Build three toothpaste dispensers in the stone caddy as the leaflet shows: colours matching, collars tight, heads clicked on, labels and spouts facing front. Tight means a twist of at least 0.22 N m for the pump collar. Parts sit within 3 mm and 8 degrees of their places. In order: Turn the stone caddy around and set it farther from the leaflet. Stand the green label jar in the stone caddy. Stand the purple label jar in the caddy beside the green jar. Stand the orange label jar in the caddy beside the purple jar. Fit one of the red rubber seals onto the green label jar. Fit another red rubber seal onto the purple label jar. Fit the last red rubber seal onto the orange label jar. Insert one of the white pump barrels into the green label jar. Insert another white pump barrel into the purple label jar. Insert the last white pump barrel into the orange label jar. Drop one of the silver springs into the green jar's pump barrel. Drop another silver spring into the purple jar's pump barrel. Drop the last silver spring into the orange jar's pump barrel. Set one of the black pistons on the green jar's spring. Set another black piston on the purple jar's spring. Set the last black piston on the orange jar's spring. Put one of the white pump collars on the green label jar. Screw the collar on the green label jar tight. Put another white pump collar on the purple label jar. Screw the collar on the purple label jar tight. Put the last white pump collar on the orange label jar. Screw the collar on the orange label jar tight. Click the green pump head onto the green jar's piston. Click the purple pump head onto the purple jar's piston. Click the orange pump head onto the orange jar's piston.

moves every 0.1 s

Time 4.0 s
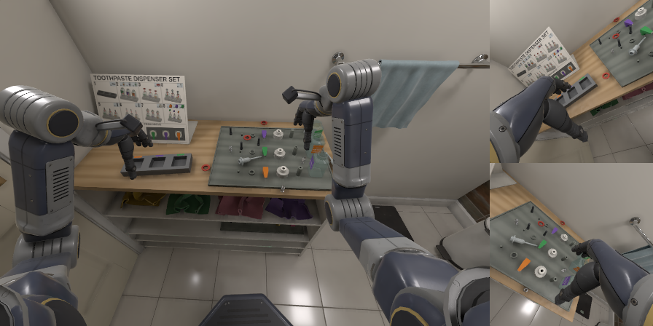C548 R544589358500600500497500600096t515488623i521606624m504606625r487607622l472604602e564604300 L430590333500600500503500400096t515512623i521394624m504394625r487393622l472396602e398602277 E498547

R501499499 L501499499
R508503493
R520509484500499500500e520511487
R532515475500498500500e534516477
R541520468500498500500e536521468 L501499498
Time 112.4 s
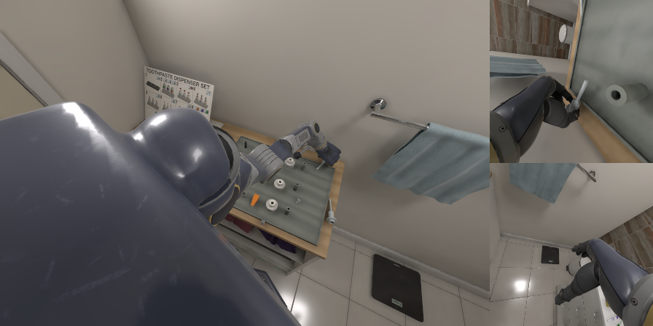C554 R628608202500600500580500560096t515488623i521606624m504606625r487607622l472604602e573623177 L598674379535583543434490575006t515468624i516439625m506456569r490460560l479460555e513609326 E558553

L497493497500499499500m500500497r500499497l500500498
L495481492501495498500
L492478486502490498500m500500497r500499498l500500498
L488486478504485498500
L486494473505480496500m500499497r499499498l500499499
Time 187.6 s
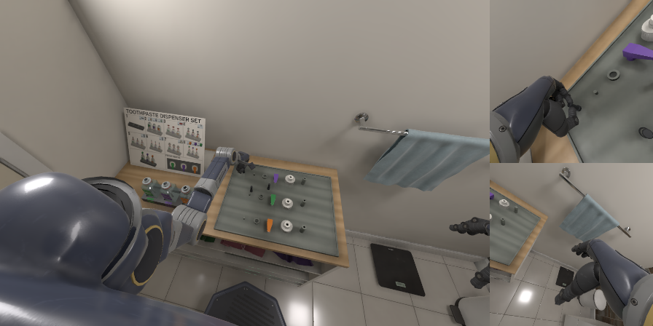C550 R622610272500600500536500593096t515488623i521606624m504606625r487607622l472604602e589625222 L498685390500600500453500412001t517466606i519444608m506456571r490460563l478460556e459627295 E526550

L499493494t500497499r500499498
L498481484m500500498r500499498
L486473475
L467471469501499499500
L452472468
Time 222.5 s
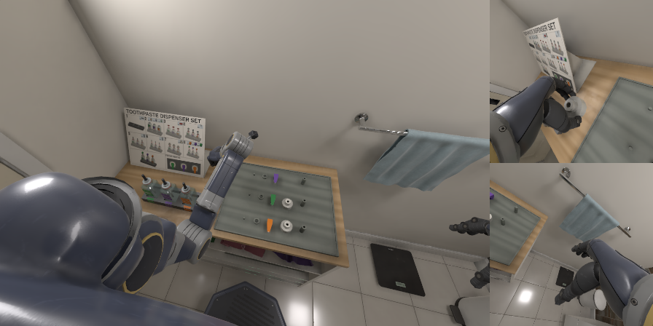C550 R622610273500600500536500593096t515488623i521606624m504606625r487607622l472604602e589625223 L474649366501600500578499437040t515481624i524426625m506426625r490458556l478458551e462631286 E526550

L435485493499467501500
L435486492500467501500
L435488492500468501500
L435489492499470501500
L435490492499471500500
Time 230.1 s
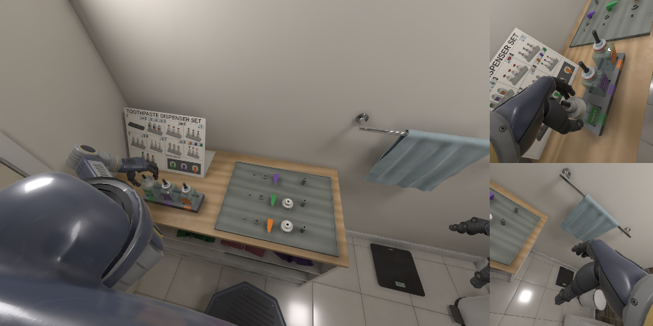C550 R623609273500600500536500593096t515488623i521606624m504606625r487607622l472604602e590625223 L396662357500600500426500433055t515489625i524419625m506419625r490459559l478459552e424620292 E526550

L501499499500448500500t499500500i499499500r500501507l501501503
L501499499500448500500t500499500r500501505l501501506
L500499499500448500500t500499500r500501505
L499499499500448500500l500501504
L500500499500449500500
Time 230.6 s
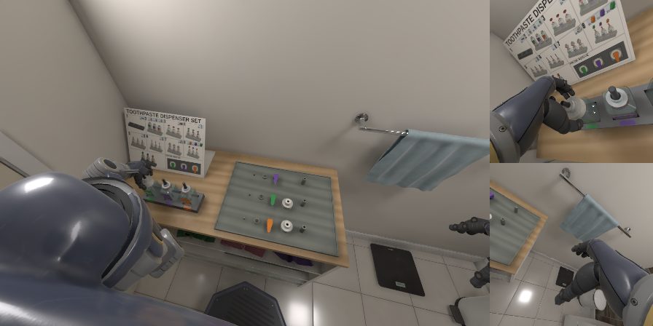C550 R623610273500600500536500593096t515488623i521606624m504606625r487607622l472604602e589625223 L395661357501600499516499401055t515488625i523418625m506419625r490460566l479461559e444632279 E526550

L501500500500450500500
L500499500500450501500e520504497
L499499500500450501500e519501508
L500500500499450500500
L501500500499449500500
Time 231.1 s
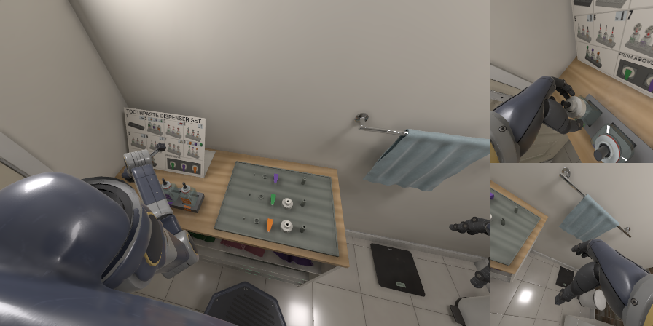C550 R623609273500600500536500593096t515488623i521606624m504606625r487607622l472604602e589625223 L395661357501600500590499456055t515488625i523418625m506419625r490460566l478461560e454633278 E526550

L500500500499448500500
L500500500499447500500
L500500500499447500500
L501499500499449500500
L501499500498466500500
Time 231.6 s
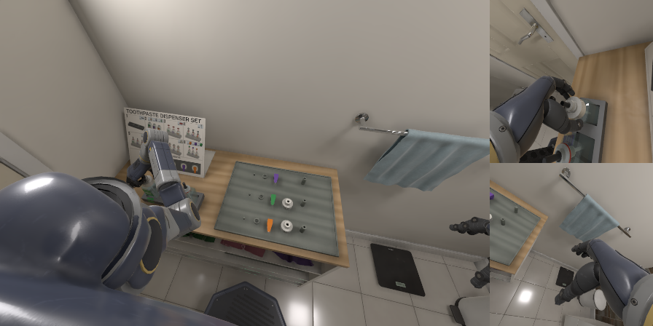C550 R623609272500600500536500593096t515488623i521606624m504606625r487607622l472604602e589625222 L395661357500600501587500549055t515488625i523418625m506419625r490460566l478461560e454625299 E526550

L501499499499487500500
hold
L500498499500500499500
hold
Lt500497500i500502500m500502500
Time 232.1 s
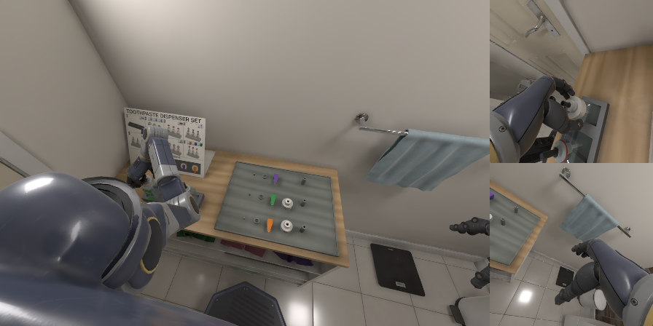C550 R623609272500600500536500593096t515488623i521606624m504606625r487607622l472604602e589625223 L395661357500600500584500554055t515488625i523418625m506419625r490460566l478461560e454623303 E526550

Lt500489500i500511500m500511500
L500500499500501500500t500496500i500502500m500502500
L500500499500504500500i500501500m500501500
L500499499500507500500t500496499i500502500m500502499
L500500499500516500500t501488498i500507499m500507499r500499498l501499498
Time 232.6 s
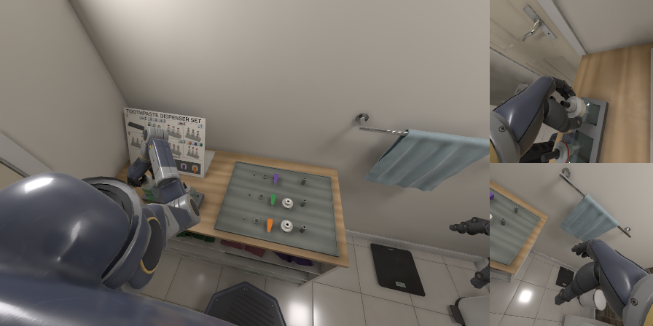C550 R623609272500600500536500593096t515488623i521606624m504606625r487607622l472604602e589625222 L395661357500600500589500546043t515482624i524424625m506424625r490460566l479461560e454623301 E526550

L500500499500526500500t501481497i499510499m500510498r500500497
L500500498500537500500t501482497r500500497l501500497
L500500499501546500500t500482496i499510498m500510497r500500497l500500497
L500500499501549500500t500482496i499510498r500500497
L500500499500550500500r500500497l500500498
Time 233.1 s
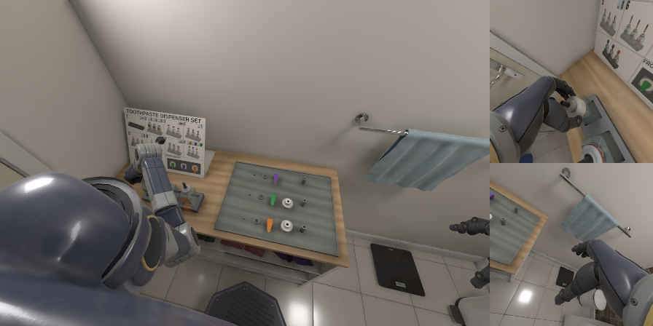C550 R623609273500600500536500593096t515488623i521606624m504606625r487607622l472604602e589625223 L395661358500600500595499469040t516481624i524426625m506426625r490460561l479460555e455632284 E526550

L500500499500550500500m500509498r500500497l501499498
L500500499501548500500
L500500499501548499500r500499498l500499498
L500500499500548499500
L500500500500549500500
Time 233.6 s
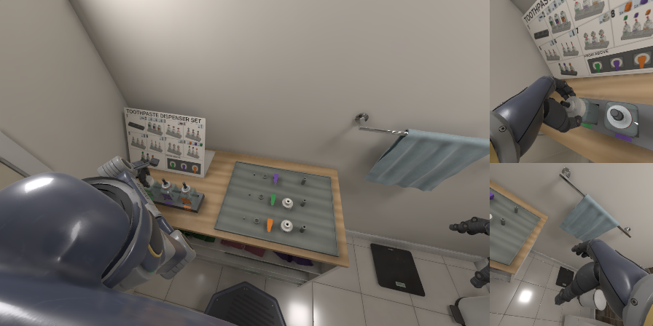C550 R623609273500600500536500593096t515488623i521606624m504606625r487607622l472604602e589625223 L396661358500600499532499405040t516481624i524426625m505426625r490459558l479459552e452633278 E526550

L500500500501550500500t500482496r499499498l500499499
L500500500501550500500
L500500500501550500500
L500500500500551499500i499508499r500498499l500500499
L500500500500551500500
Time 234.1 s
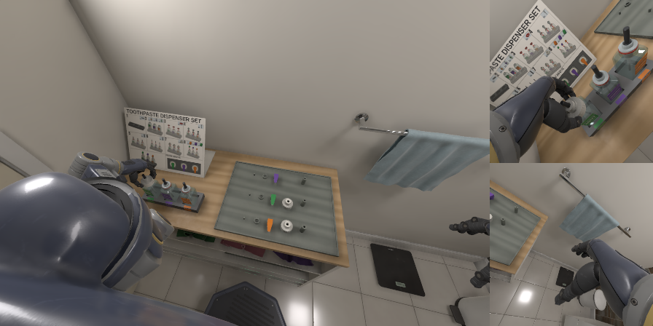C550 R623609273500600500536500593096t515488623i521606624m504606625r487607622l472604602e590625223 L396661358500600500440500420040t516482624i523426625m505427625r490457556l478458551e436626291 E526550

L500500500501551500500
L501500499500550500500
L501500499500550500500
L501500500500550500500
L500500499500537500500
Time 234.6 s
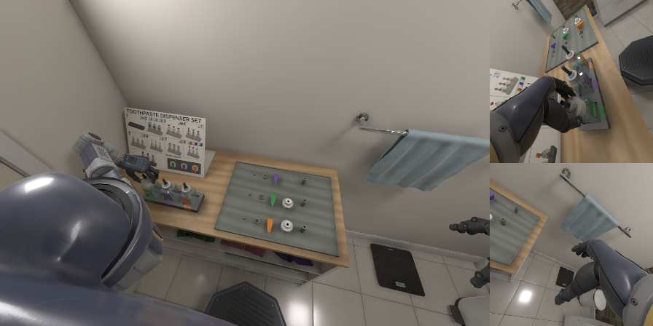C550 R623609273500600500536500593096t515488623i521606624m504606625r487607622l472604602e590625223 L396661358501600500400501500040t516482624i524426625m505427625r490457556l478458551e419607304 E526550

L501500499500517500500
L501500499
Lt498481496m501508498
hold
Lt499491499i500504499m500504499
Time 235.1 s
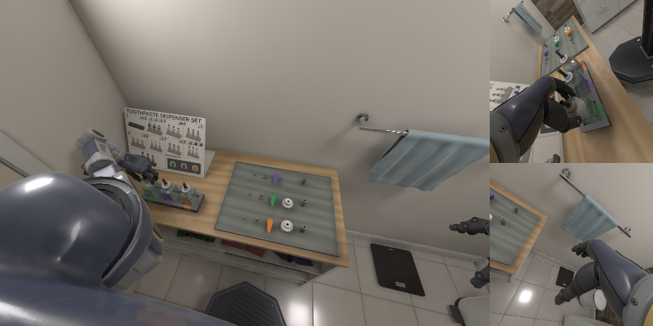C550 R623609273500600500536500593096t515488623i521606624m504606625r487607622l472604602e590625223 L396661357501600500400501508040t515481624i524426625m506426625r490457556l478458551e417603307 E526550

L501500500500498501500t501500500i500499500m499500500
L501500500500493500500t501502500i500498500m499499500
L501500499500485500500t501503500i499497500m500497500
L500500499500472500500t500503500i500496500m500496500
L500500499500458500500t500505500i500494500m500494500r500502502l500501502
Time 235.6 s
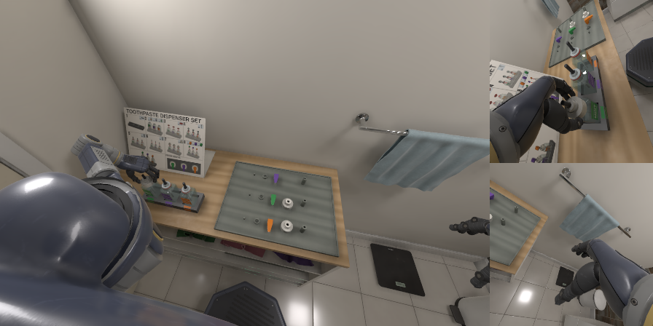C550 R623609273500600500536500593096t515488623i521606624m504606625r487607622l472604602e590625222 L396662358500600500403500475049t516486624i524422625m505422625r490457556l478458551e420610302 E526550

L500499498500450500500m501495500r500501504l500501503
L500499498500448500500t499502500r500502507l501502506
L500499498500448500500t499500500l500500504
L501499499500448500500r500500504l500500502
L500499499500448500500t500499500r500500502l500500502
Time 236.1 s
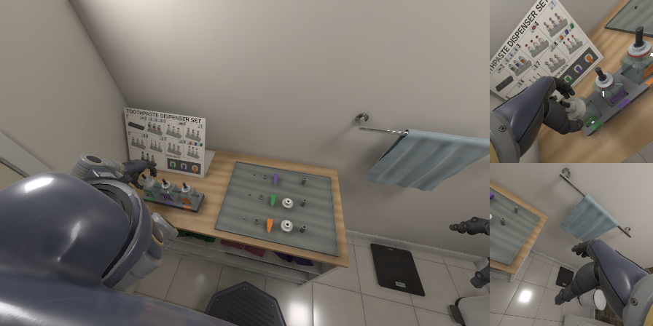C550 R623609273500600500536500593096t515488623i521606624m504606625r487607622l472604602e590625223 L396662358500600500469500405056t515489624i524418625m506418625r490459563l478460556e439627288 E526550

L500499499500448500500r500500502
L500499499500449500500
L500499500500450500500r500500502l501500501
L500499500500450500500r500501501e523503492
L500499500500449500500r500501501e525499506
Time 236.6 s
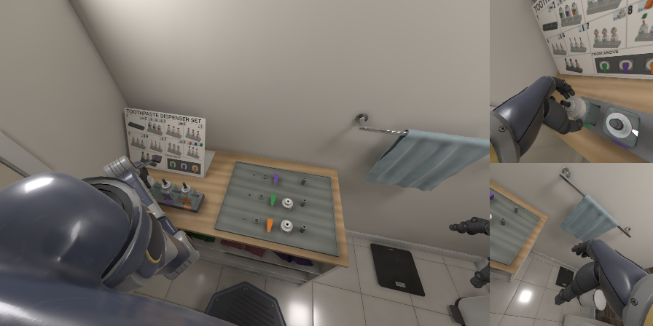C550 R623609273500600500536500593096t515488623i521606624m504606625r487607622l472604602e589625223 L395661357501600500561500421055t515488624i524418625m506418625r490460566l479460559e455633278 E526550

L500500500499448500500l500501501e522496516
L501501500499448500500
L501501500499448500500
L500500500499447500500
L500499500498447500500
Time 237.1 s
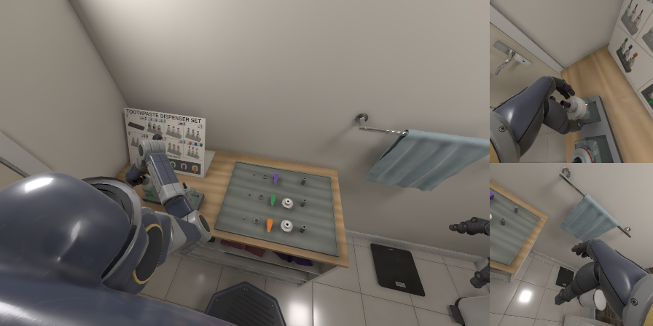C550 R623610273500600500536500593096t515488623i521606624m504606625r487607622l472604602e589625223 L395662357501600501600499509055t515488624i524418625m506418625r490460566l478461559e462629291 E526550

L501499500498447500500
L501499500499460500500
L501498500499481500500
hold
hold
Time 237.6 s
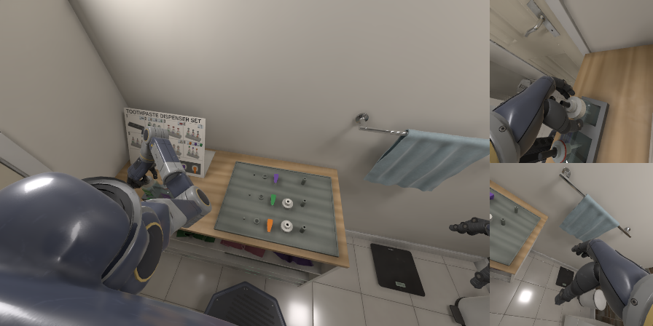C550 R622610272500600500536500593096t515488623i521606624m504606625r487607622l472604602e589625222 L395662357500600500584500554055t515488624i524418625m506418625r490460566l478461559e461620306 E526550

hold
hold
L500500500
L500501500
hold
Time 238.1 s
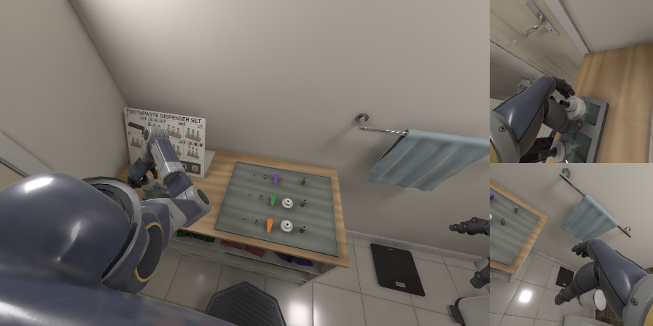C550 R623610272500600500536500593096t515488623i521606624m504606625r487607622l472604602e589625222 L395662357500600500584500553055t515488624i524418625m506418625r490460566l478461559e461620306 E526550

L500500499
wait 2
Lt500492500i500508500m500509500
L500500499500501500500t500498500i500501500m500501500
L500500499500504500500t500492499i500504499m500504499r500500498l501499499
L500499499500509500500t500496500i500505500m500501500r500499500l501500500
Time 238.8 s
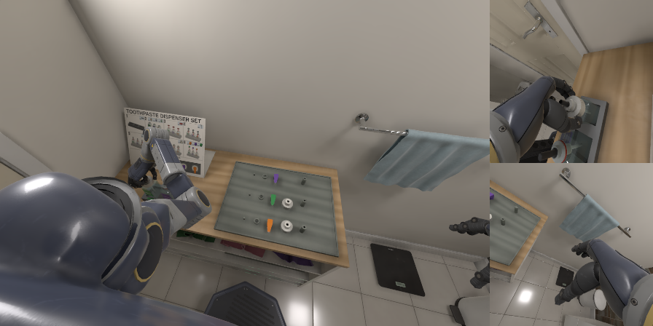C550 R623610272500600500536500593096t515488623i521606624m504606625r487607622l472604602e589625222 L396662357500600500587500550045t515482624i524423625m506422625r490460565l479461559e461621305 E526550

L500499499500518500500i500505500m500501500r500500501
L500499499500529500500t499500500i500499500r500500501l500500501
L500499499501540499500t500492499i500502500m500504499r500500499l500500499
L499500499501548499500t501485497i499506499m500507498r500500497l500500497
L499500499501552500500t501482496i499509499m500508498
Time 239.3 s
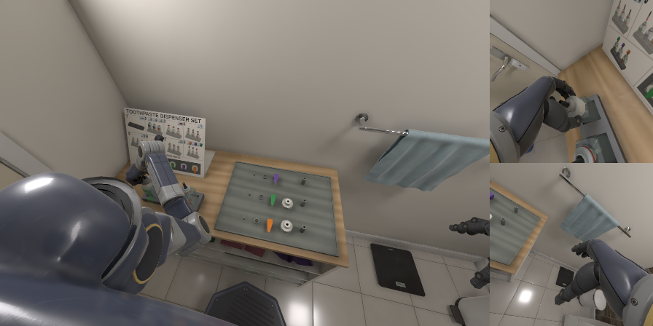C550 R622610272500600500536500593096t515488623i521606624m504606625r487607622l472604602e589625223 L395662358501600499598499482041t516480624i524424625m506424625r490460564l479461558e462629290 E526550

L500499499501552500500r500500497l501500497
L499499500501551500500t500482496i499510498m500509498r500500497
L499499500501550500500m500510498r500500497l501499498e483505484
L499499500501550500500r500500497l500500498e475502489
L499500500501550500500m500509498r500500497l500500498e473498500
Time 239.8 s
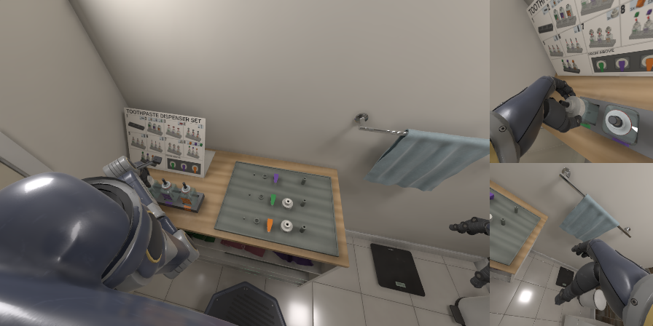C550 R623610273500600500536500593096t515488623i521606624m504606625r487607622l472604602e589625223 L396662358500600499540499409040t516480624i524425625m506425625r490460560l479461554e454633278 E526550

L499500500501551500500
L500500500501552499500m500508498r500499498l500499498
L500500500501552499500
L500500500501553499500
L500500500500553499500i499508499r499499499l500499499
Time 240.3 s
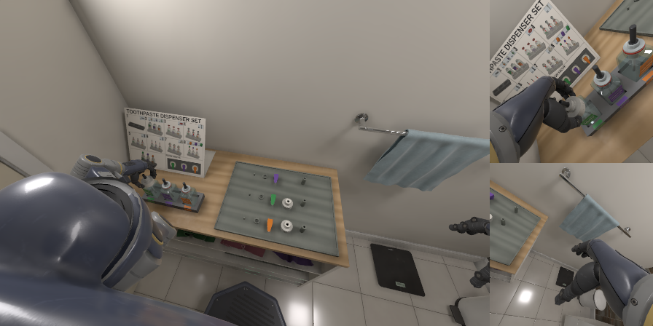C550 R623610273500600500536500593096t515488623i521606624m504606625r487607622l472604602e589625223 L396662358500600500446500416040t516481624i523426625m506426625r491459558l479460552e438627289 E526550

L500499500500553499500
L501500500500553500500
L502500499500552500500t495480496m500506499r500499499l500499500
L502499498499535499500t490481496m501505499
L500499499500514499500t487482496r500498499
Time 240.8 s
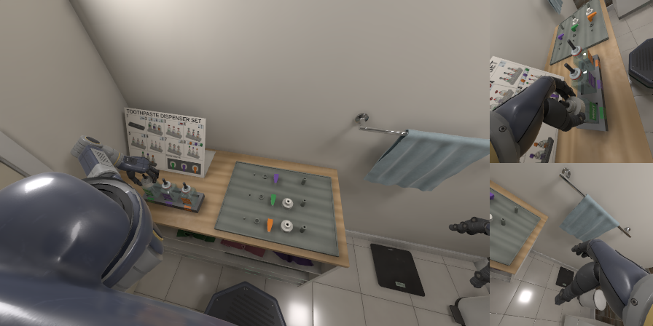C550 R623610273500600500536500593096t515488623i521606624m504606625r487607622l472604602e589625223 L396662358500600500402500480038t525479624i523426625m505426625r490458556l478458551e420611302 E526550

Lt485483496i500508499m501507498
Lt484483496
L500500499500500500500
hold
hold
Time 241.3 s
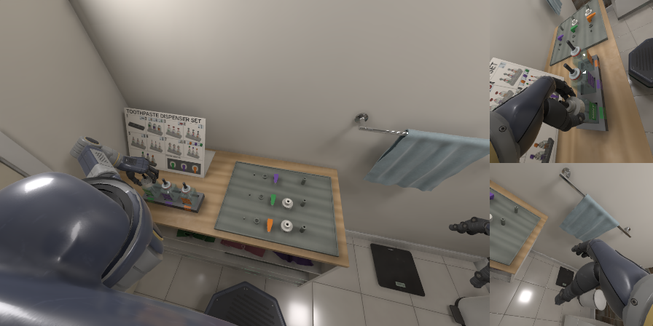C550 R623610273500600500536500593096t515488623i521606624m504606625r487607622l472604602e589625223 L395662357500600501402501480038t524479624i523426625m505426625r490457556l478458551e420611302 E526550

hold
Lt488484496i500507499
L501499501t493492498i500503499m501503499
Lt500501500i500499500m500499500
L501499501499502500500t500502500i500498500m500498500
L501496501499503500500t499503500i500497500m500497500
L502483499500501500500t498503500i500496500m500496500
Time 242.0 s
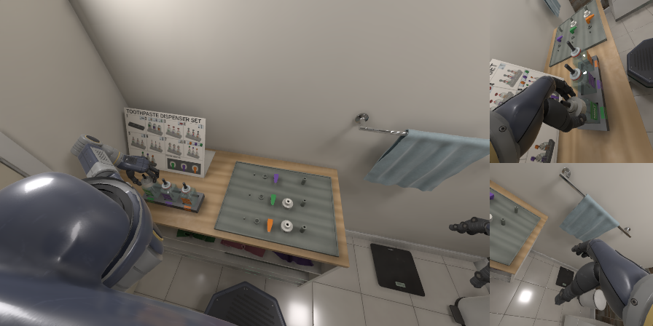C550 R623609273500600500536500593096t515488623i521606624m504606625r487607622l472604602e590625223 L396661358500600500402500482045t525483624i524423625m505423625r490457556l478458551e420610302 E526550

L504470497t495508500i500492500m500492500r500502502l500501502
L511467496500499500500t492511500i500491500m501492500r500503504
L516469497500498500500t493508500m501494500r500502507l501502505e500507491
L519470497500498500500t495503500m501497500l500501504e488506480
L529472495499496499500r500501503l500500503e490509476
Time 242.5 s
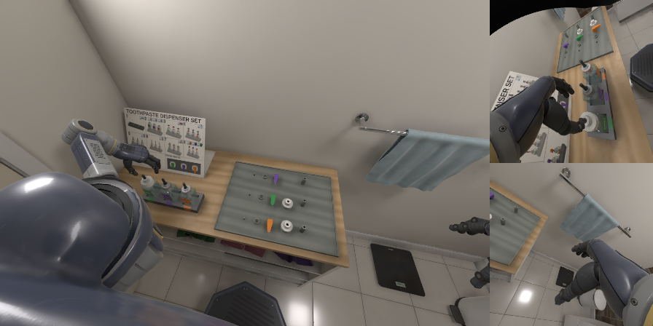C550 R623609273500600500536500593096t515488623i521606624m504606625r487607622l472604602e589625223 L403643357499600501402500479064t516493624i524414625m506414625r490459563l478460556e419613297 E526550

L545474494499493499500r500500502l500500502e503515478
L556478494500490499500t499500500r500500502e511518478
L560484493500488499500r500500502e510517476
L562490493500488499500r500500502l500500501e508515476
L563495493500488499500e514516480
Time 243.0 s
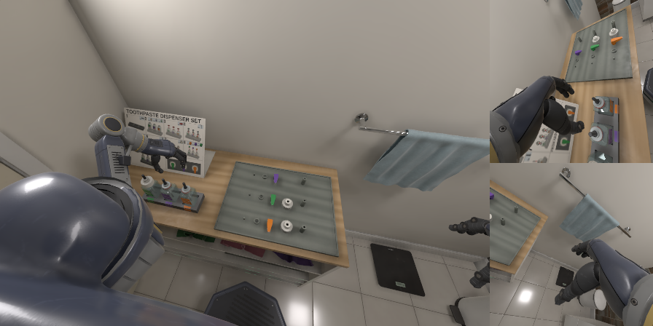C550 R623610273500600500536500593096t515488623i521606624m504606625r487607622l472604602e589625223 L435635354499600500408500460064t515493624i524414625m506414625r490460566l478460558e422622284 E526550

L562499493500487499500e524518485
L562502494500486499500l501501501e530517487
L562504494500485499500e531515487
L561506493500485499500
L560508493500486499500
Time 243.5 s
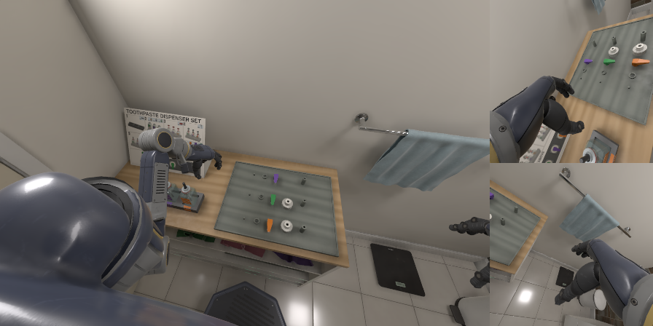C550 R623610273500600500536500593096t515488623i521606624m504606625r487607622l472604602e589625223 L469637350500600500422500437064t515493624i524414625m506414625r490460566l479461559e438631277 E526550

L560510493500486500500
L560512494501485500500
L559513494501485499500
L559515493500486499500
L558518494500487500500
